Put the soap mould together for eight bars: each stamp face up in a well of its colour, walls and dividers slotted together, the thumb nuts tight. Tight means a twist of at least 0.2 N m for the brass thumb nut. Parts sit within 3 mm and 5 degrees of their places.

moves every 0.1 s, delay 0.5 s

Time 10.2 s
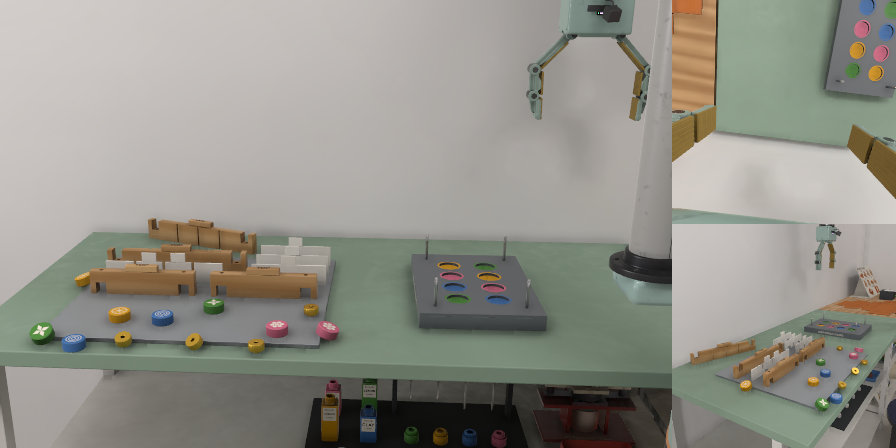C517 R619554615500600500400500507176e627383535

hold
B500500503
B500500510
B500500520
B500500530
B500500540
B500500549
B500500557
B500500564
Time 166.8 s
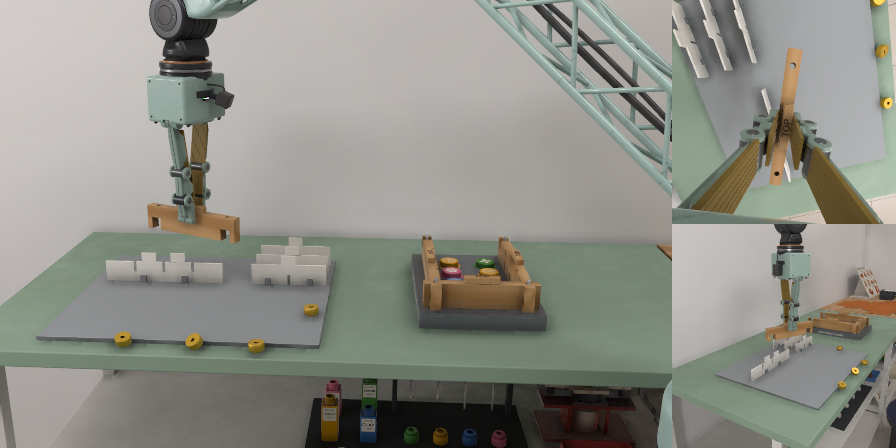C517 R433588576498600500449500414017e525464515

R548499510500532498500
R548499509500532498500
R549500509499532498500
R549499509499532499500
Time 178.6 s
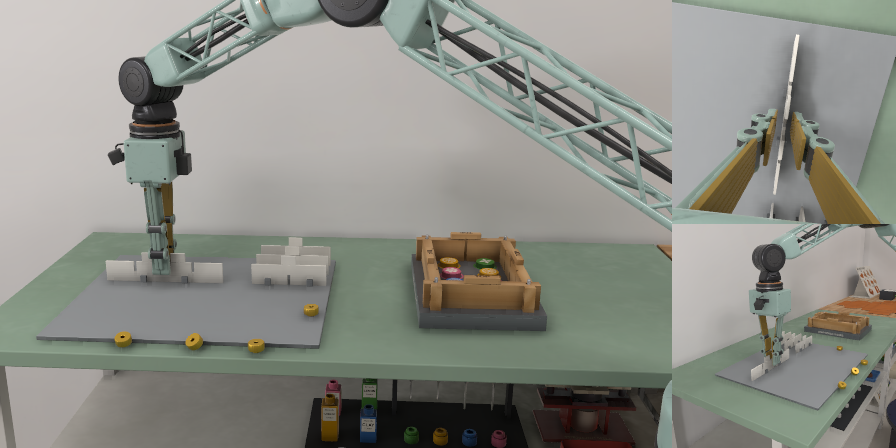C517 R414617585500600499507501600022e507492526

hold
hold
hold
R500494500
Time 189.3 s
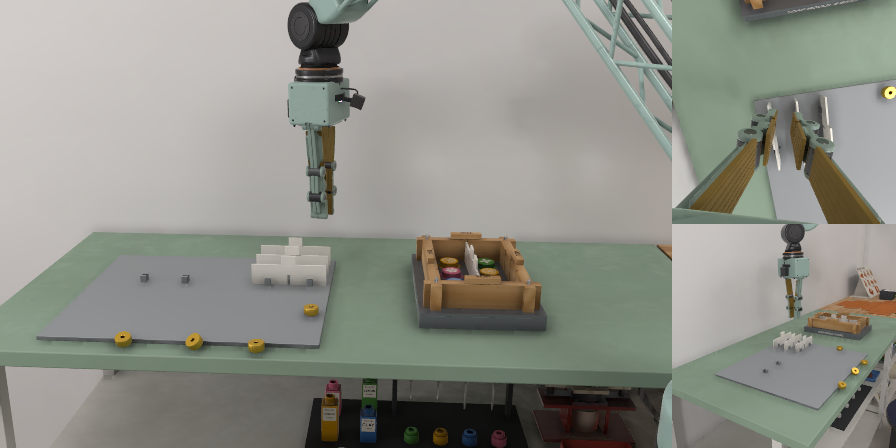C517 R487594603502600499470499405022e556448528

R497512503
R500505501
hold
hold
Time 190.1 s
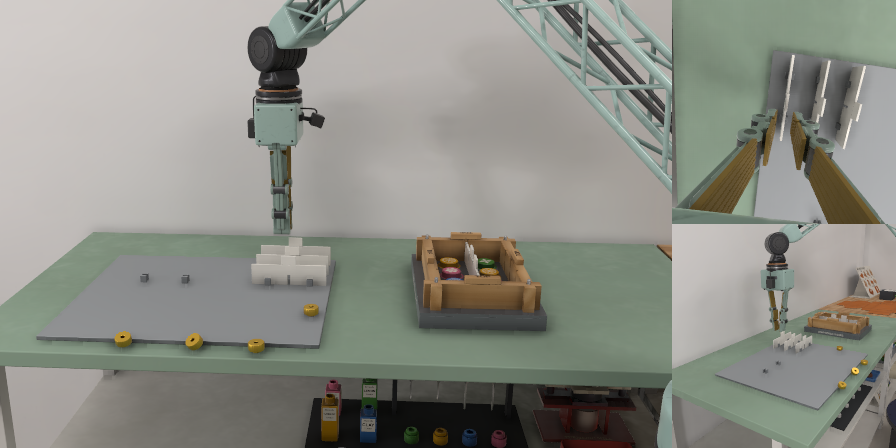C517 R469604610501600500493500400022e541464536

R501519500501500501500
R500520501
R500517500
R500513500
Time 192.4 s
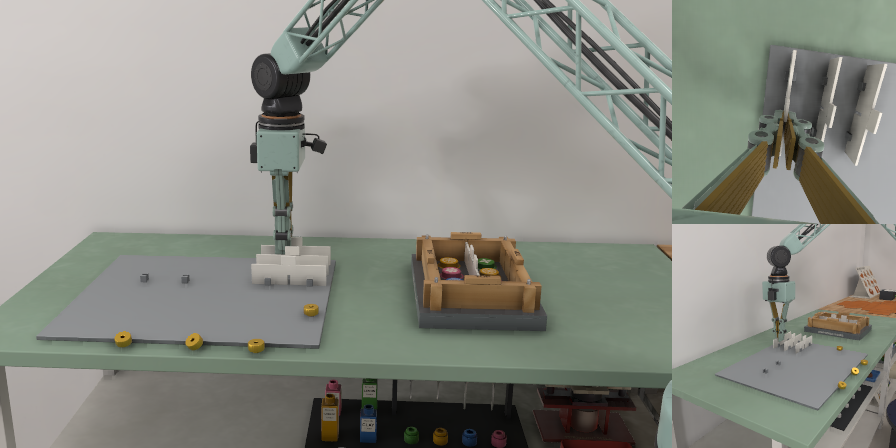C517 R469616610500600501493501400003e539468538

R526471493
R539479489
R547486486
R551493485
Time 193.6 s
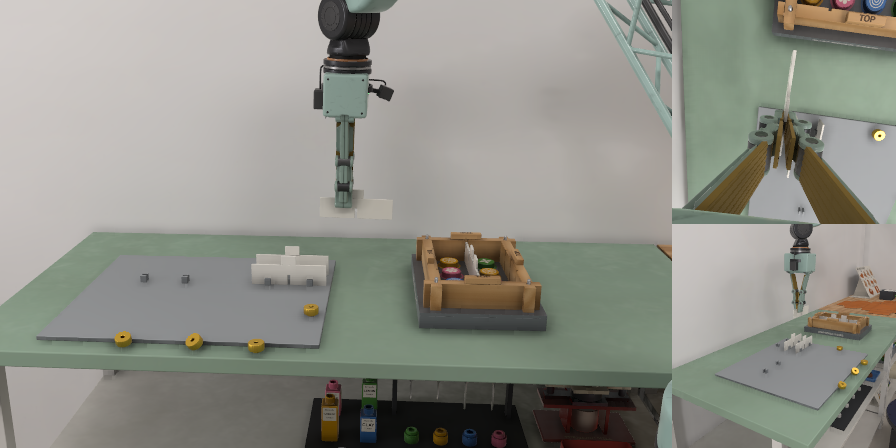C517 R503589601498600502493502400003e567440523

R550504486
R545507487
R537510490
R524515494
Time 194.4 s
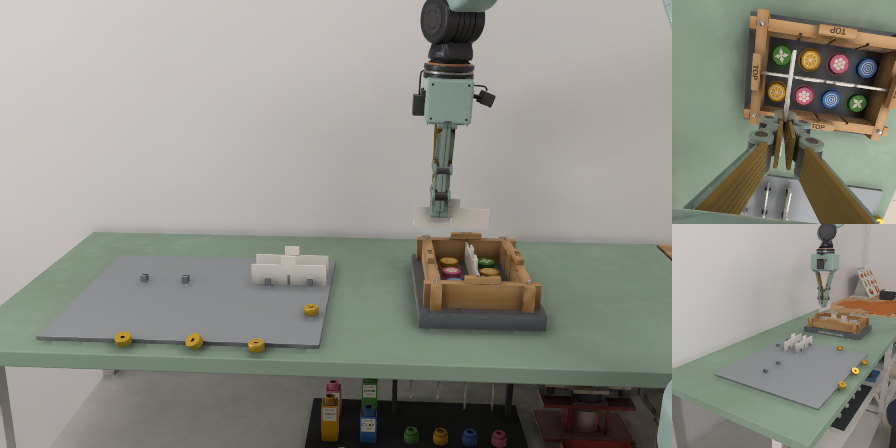C517 R547591588497600501494501400003e592426512

hold
hold
R500500500
R499501500
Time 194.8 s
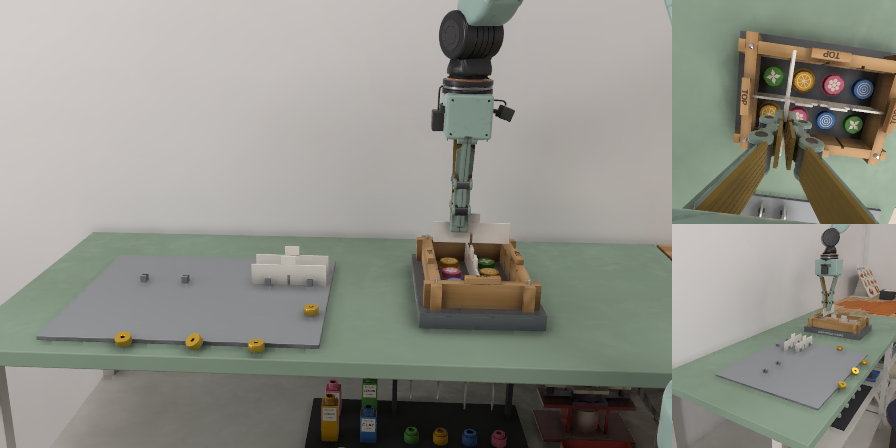C517 R554598586499600500494500400003e592427514

R498502500500499501500
R499503500
R500504500
R500505500
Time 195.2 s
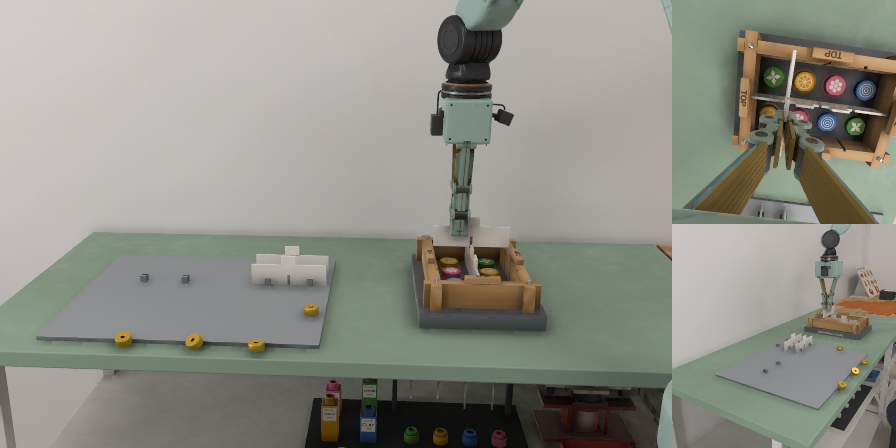C517 R554599586500600500494500400003e592428515

R500506500
R500506500
R500506500
R500505500
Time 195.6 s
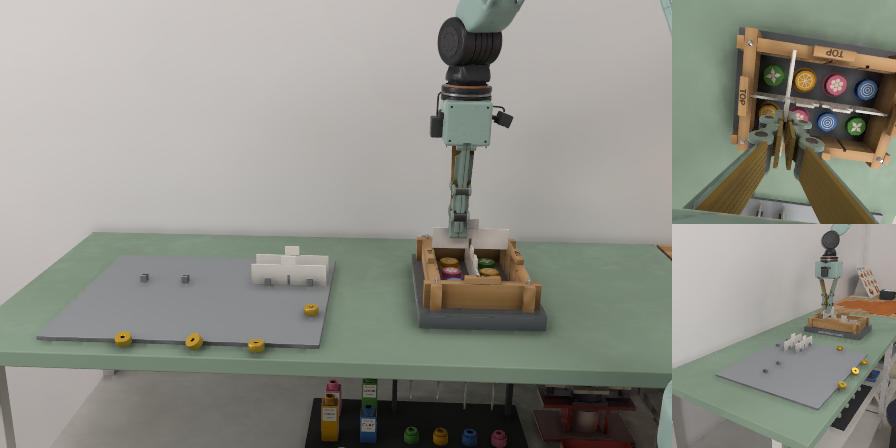C517 R554600586499600500495500400003e592428516

R500506500
R500506500
R500506500
R500505500
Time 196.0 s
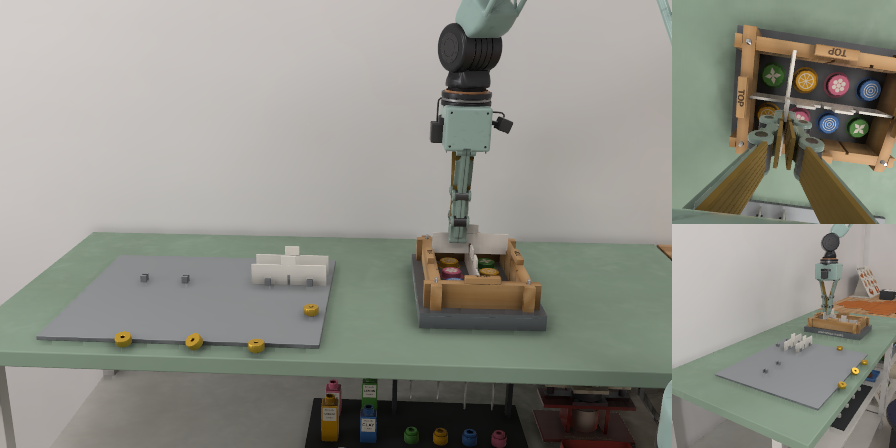C517 R554603586499600500495500400003e591429517

R500505500
R500505500
R500506500
R500506500
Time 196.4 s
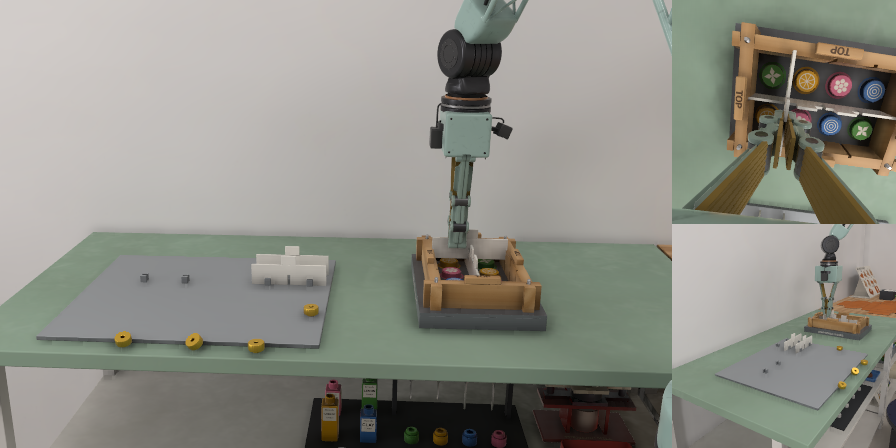C517 R553605586499600500495500400003e590430519

R500505500
R500505500
R500506500
R500506500
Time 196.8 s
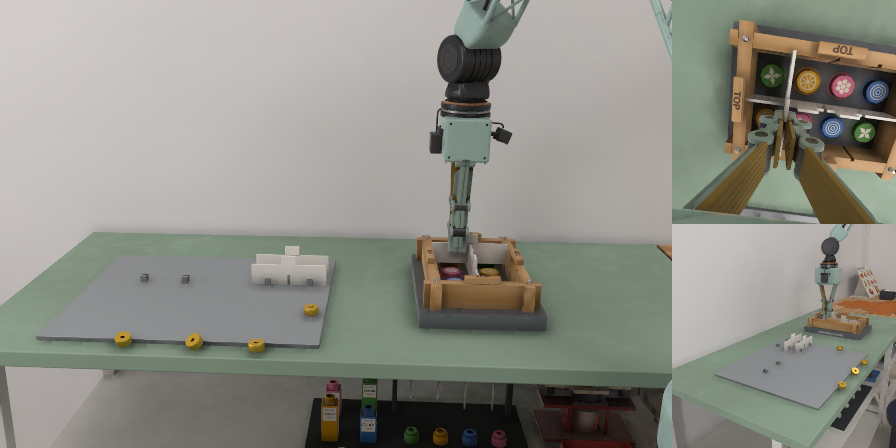C517 R553608586499600500495500400003e589431520

R500505500
hold
R500500500500500500500
hold
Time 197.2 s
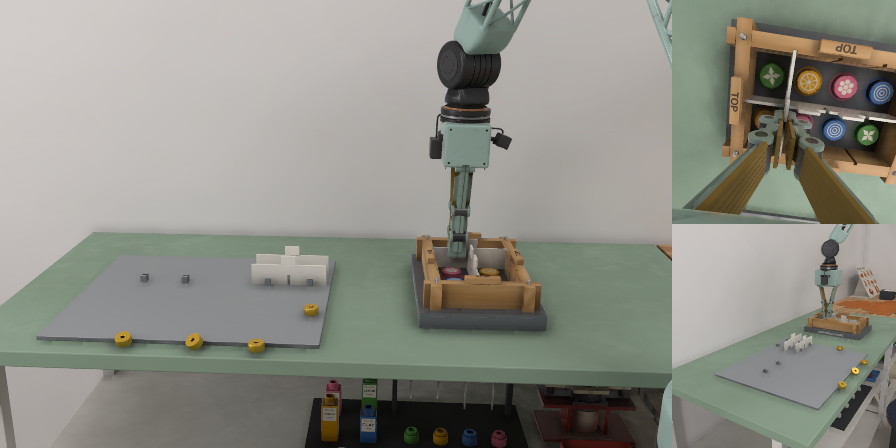C517 R553610586499600500495500400003e588432522

hold
hold
hold
hold
R500500500500500500510
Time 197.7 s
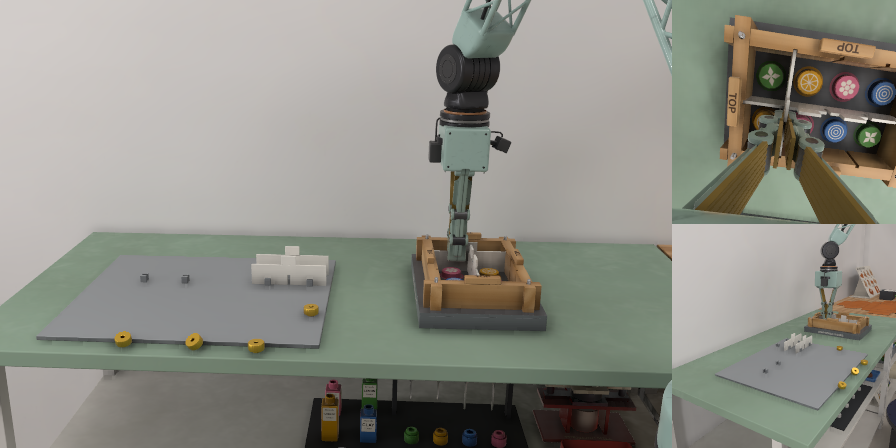C517 R554611586499600500495500400003e588433523

R500500500500500500508
hold
hold
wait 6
R500495500
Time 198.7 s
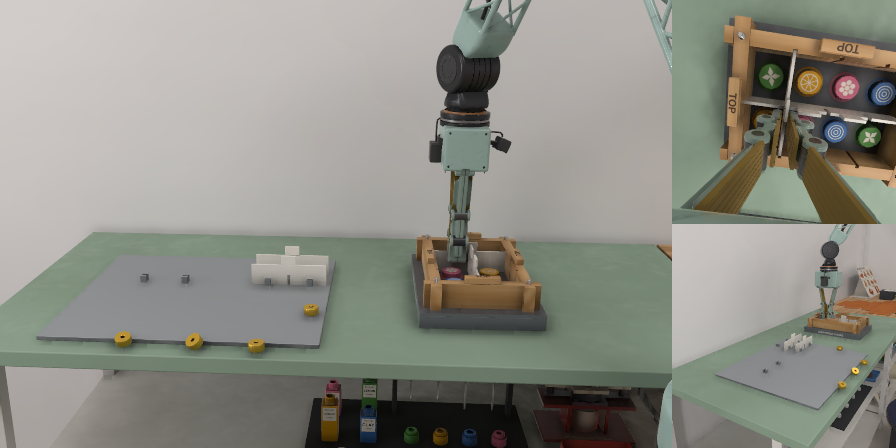C517 R554611586499600500495500400013e588433523

R500488500
R500479500
R499475500500500500508
R496474500
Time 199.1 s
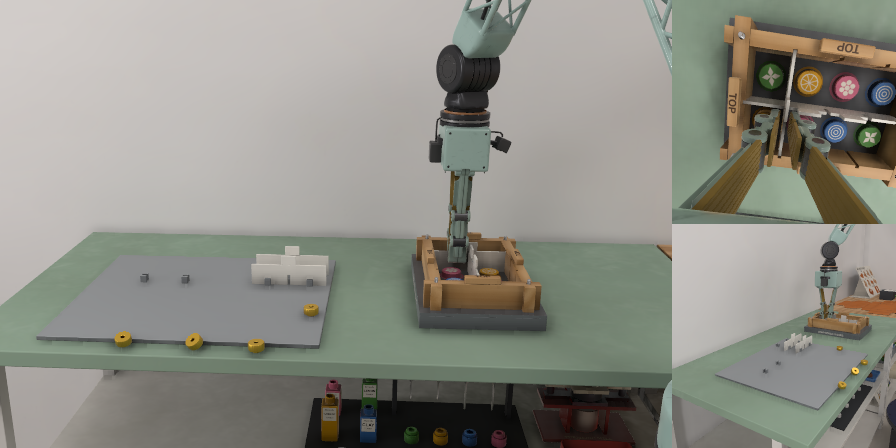C517 R554611586499600500495500400014e588433523

R489477501
R475483504
R461488505
R451493506499501500500
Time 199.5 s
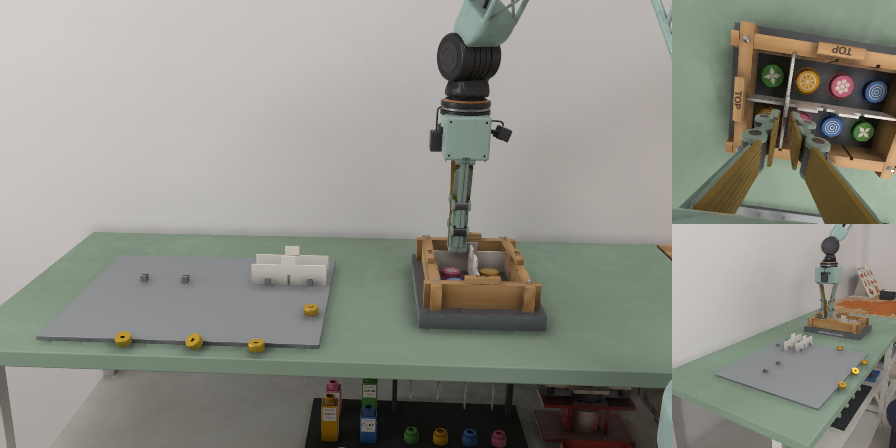C517 R553605586499600500495500400014e589430520

R446496506
R445500507
R445501507500500501500
R445501507
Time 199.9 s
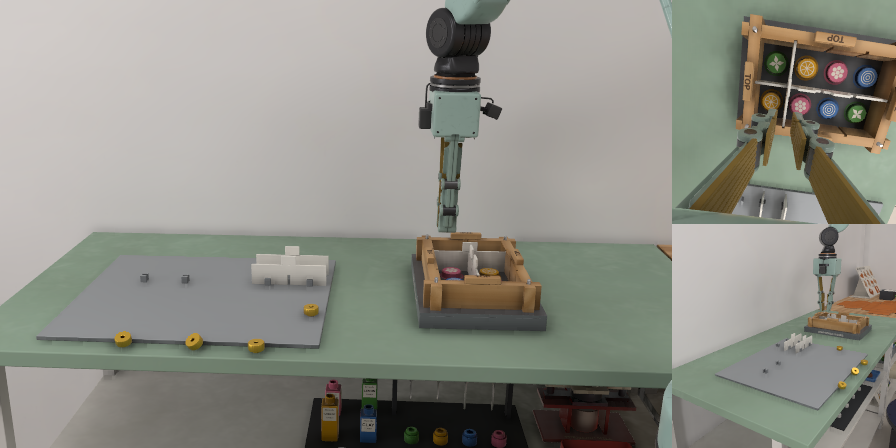C517 R546595587499600501495501400022e590428514

R444501507501501502500
R444502507
R445502506
R445503507500501502500
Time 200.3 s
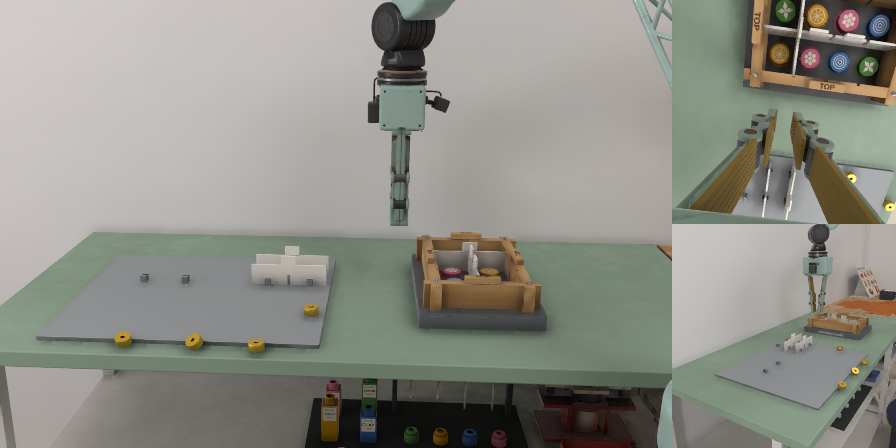C517 R523594590501600500494500400022e578432517

R446505507
R449511507
R455515506501500502500
R467519504
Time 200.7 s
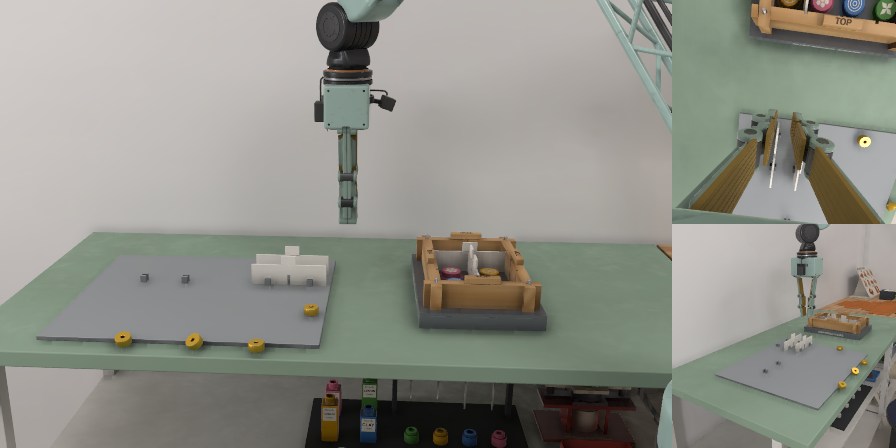C517 R499594593501600500493500400022e564440520

R479520502
R490517502
R496512501
R499505500
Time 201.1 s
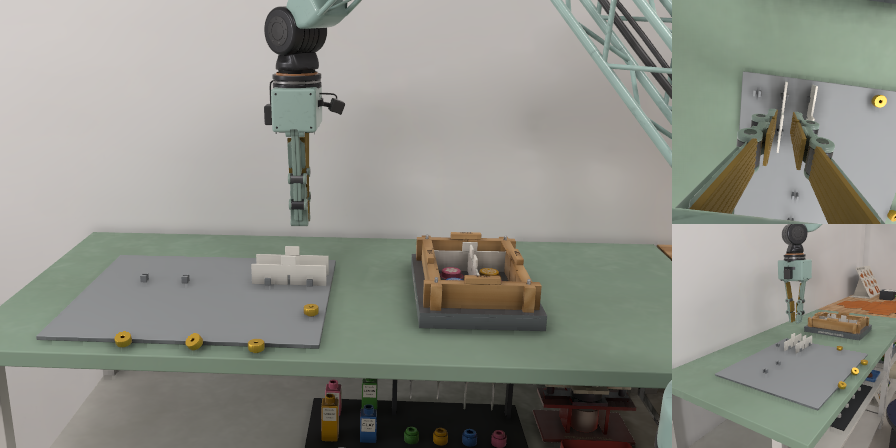C517 R476596595501600499492499400022e550450525

hold
R500500500
hold
R500501500
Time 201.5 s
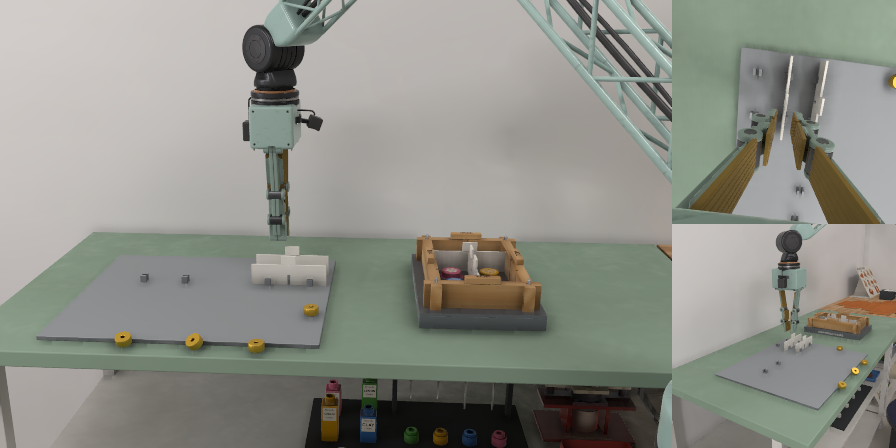C517 R468604596501600500492500400022e542458528

R500504500
R501508499
R501515499
R500519500501499500500
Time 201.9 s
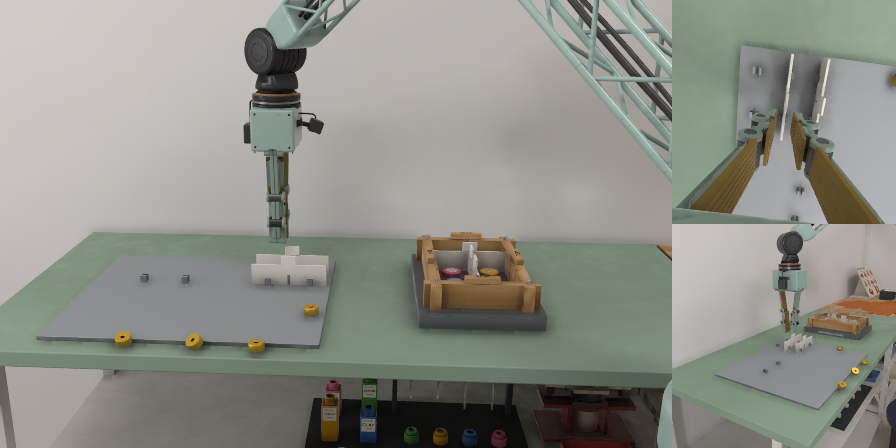C517 R468605596500600500492500400022e542458528

R499520500
R500518499
R500513500
R500508501
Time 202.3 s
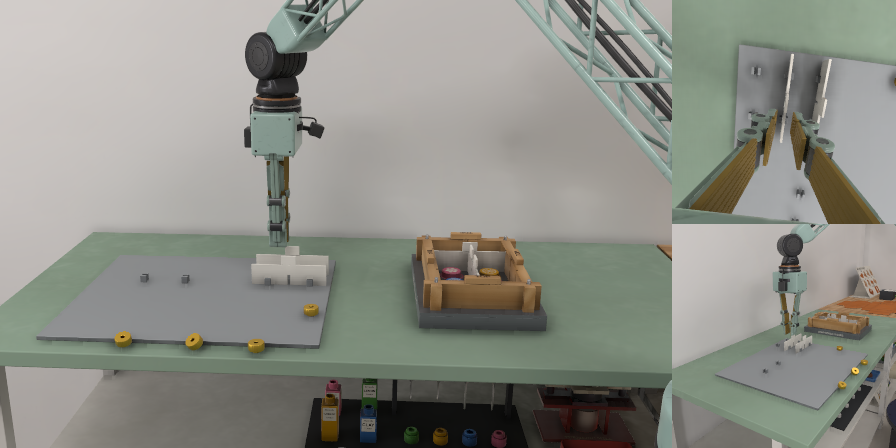C517 R468607596500600500492500400022e542458528

R501502500
hold
R500500500
R500500500500500500478
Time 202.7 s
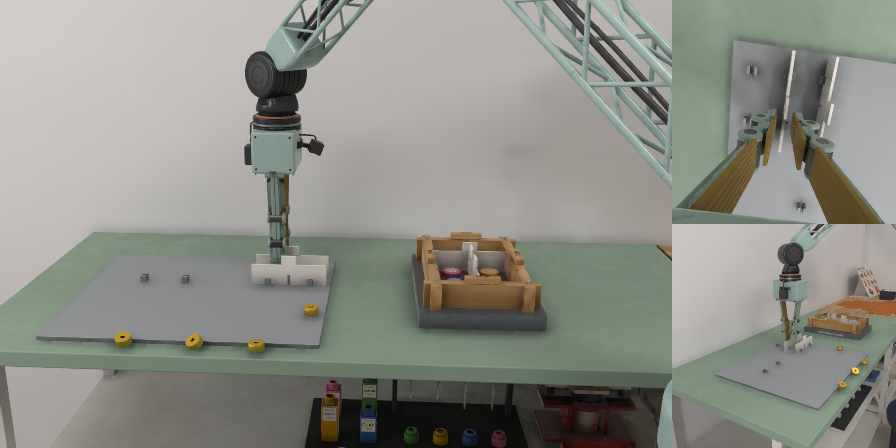C517 R468616596500600501493501400022e539461530

hold
R500500500
hold
hold
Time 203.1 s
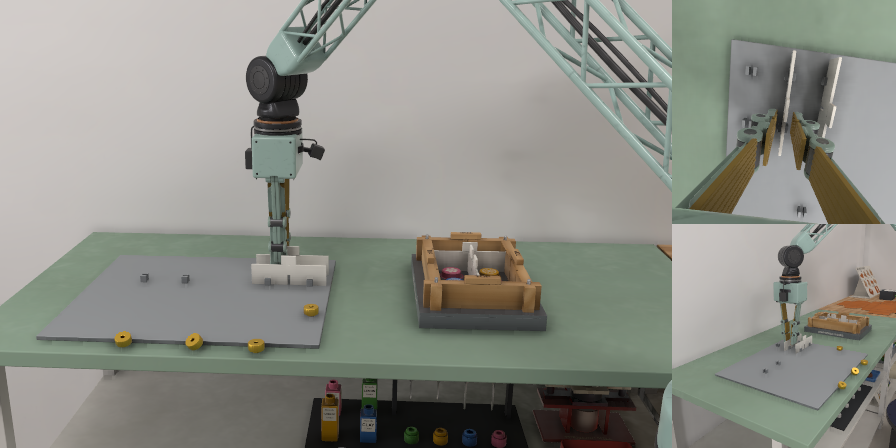C517 R469617596500600501493501400022e539462531

hold
hold
hold
R500495500
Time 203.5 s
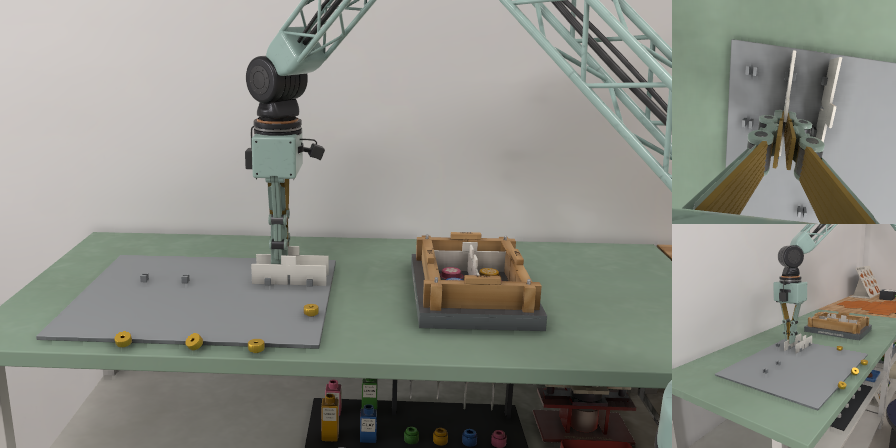C517 R469617596500600501493501400003e539462531

R500489500
R500480500
R500474500
R500466499
R502462499
R511463497
R522471494
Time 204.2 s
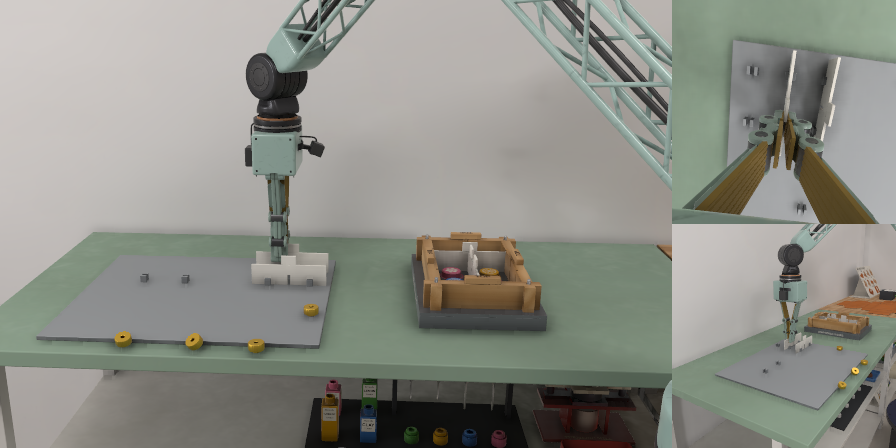C517 R469615596499600501493501400003e539461530

R534478490
R544484488
R549491487
R550496485
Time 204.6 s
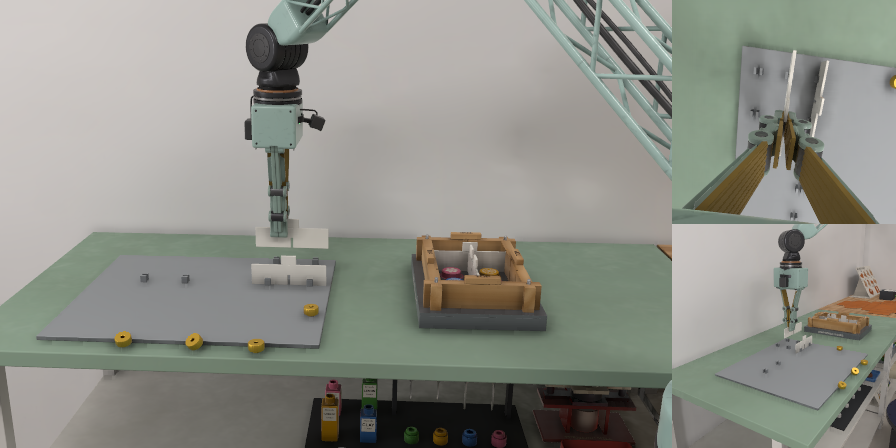C517 R469600596499600502493502400003e544455526

R550499485
R551499485
R551500485498499498500
R550500486
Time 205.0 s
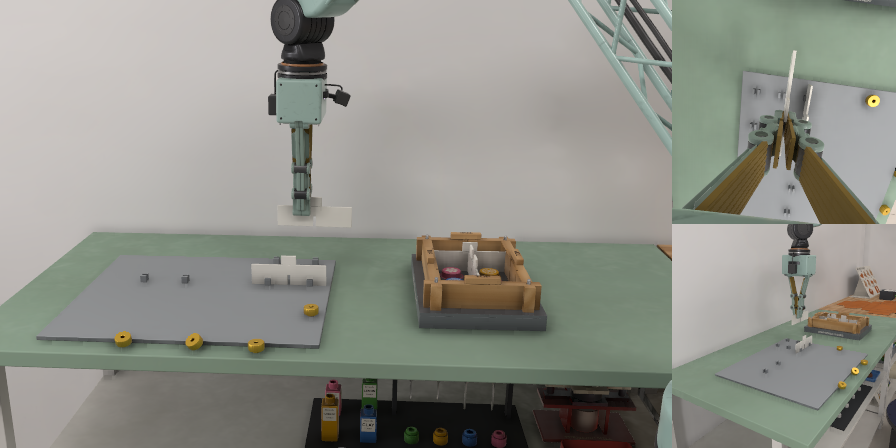C517 R483590592498600502493502400003e556444520

R550500486
R551500485
R551501486
R549502486
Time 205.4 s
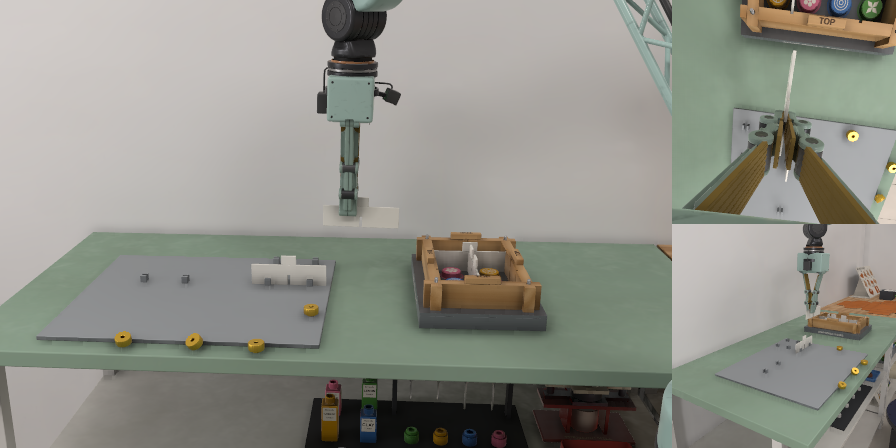C517 R505589586498600502493502400003e570434513

R546504487
R540507488
R531510491
R522512494
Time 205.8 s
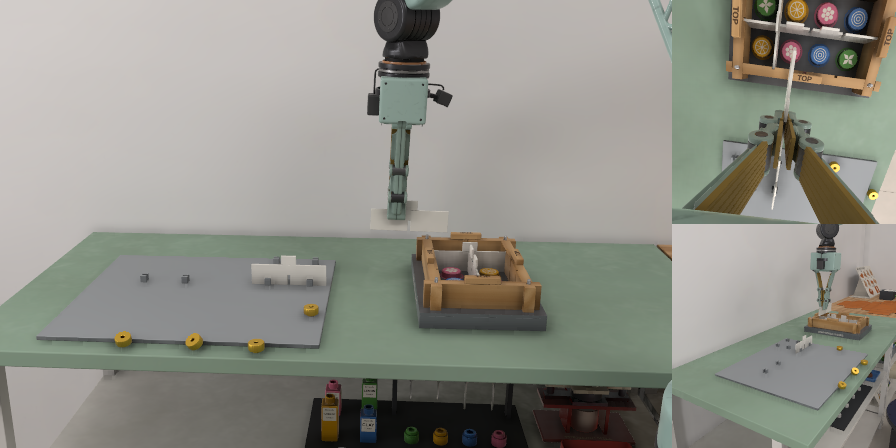C517 R527589579497600501494501400003e583427508

R512512497
R504509499
R501505500
hold
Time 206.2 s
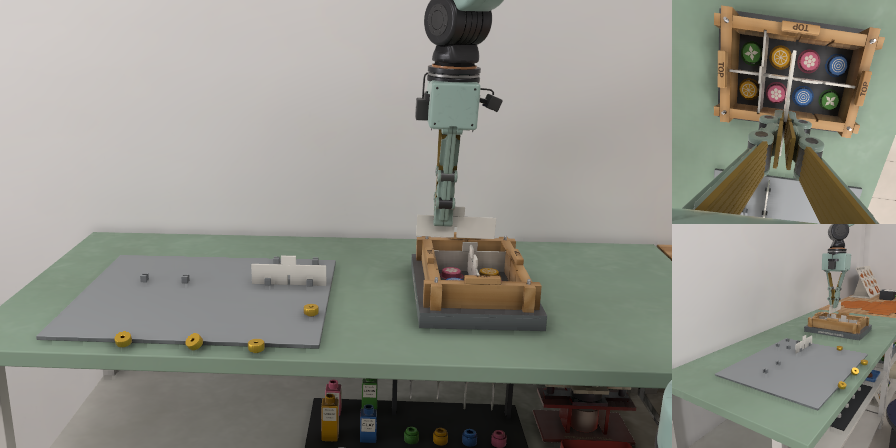C517 R547591574497600501494501400003e593422503

hold
hold
R500501500500499501500
hold
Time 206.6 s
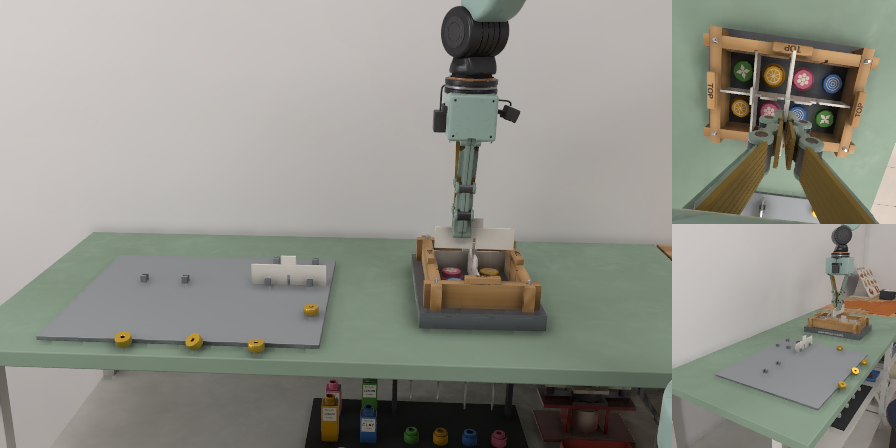C517 R553596572499600500494500400003e594423504

R500503500
R500505500
R500506500
R500505500
R500504501
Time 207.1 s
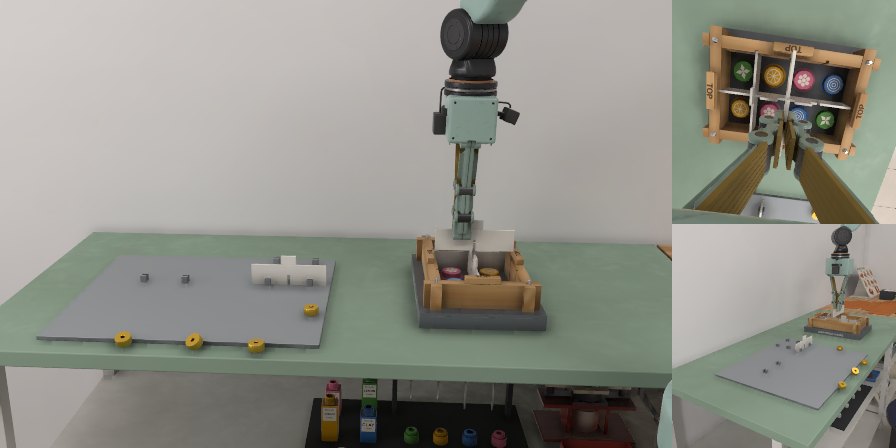C517 R553596572499600500495500400003e594423505

R500505500
R500505500
R500505500
R500505500
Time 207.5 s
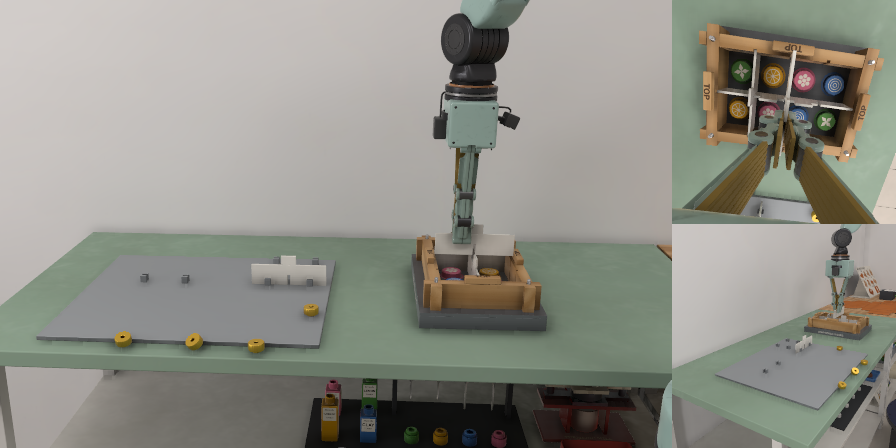C517 R553598572499600500495500400003e593424506

R500506500
R500506500
R500505500
R500505500
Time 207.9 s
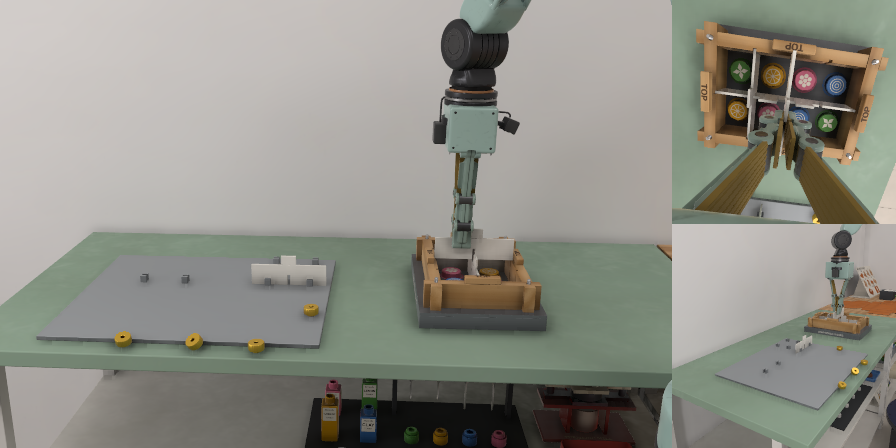C517 R553600572499600500495500400003e592424507

R500505500
R500505500
R500505500
R500505500
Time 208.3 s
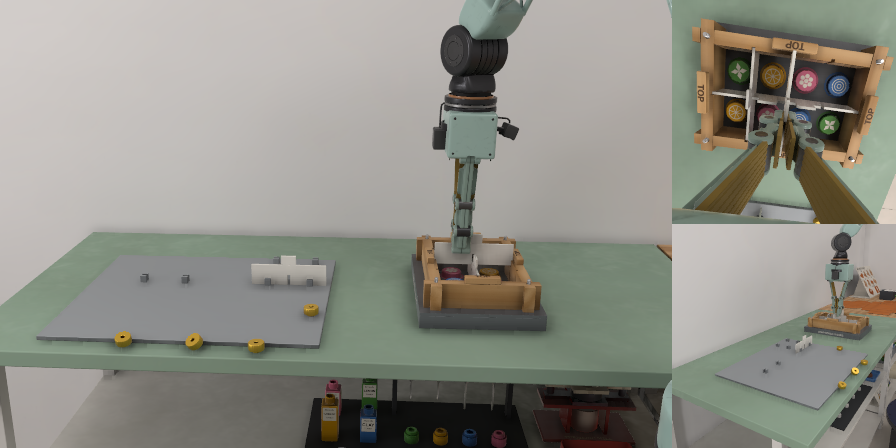C517 R553603572499600500495500400003e591425509

R500505500
R500505500
R500506500
R500505500
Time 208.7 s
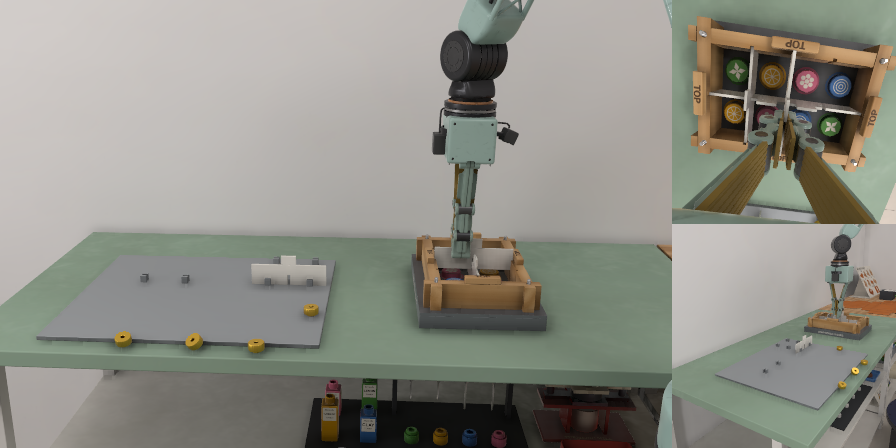C517 R553605572499600500495500400003e590426511

R500505500
R500505500
R500505500
R500505500
